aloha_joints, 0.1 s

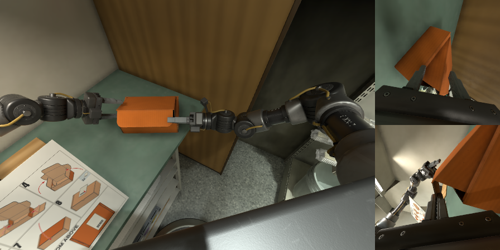R joints 67 39 -117 97 33 20 -54, 524 -46 896, 24 97 2, 49 -11 -86, 2. L joints 72 44 -87 88 -29 13 -17, 637 155 892, 33 -77 -55, 32 -45 83, 55. Torso joints 701. Base. Camera 122 -17 1388, 59 -14 -80, -23 -97 0
[1.260, 0.776, -1.514, 1.544, -0.504, 0.226, -0.302, 0.50, 1.173, 0.673, -2.049, 1.693, 0.573, 0.350, -0.936, 0.02, 0.701, 0.000, 0.000, 0.000]

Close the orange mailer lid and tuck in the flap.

[1.259, 0.774, -1.516, 1.538, -0.505, 0.225, -0.306, 0.50, 1.176, 0.672, -2.051, 1.686, 0.572, 0.363, -0.939, 0.27, 0.700, 0.000, 0.000, 0.000]
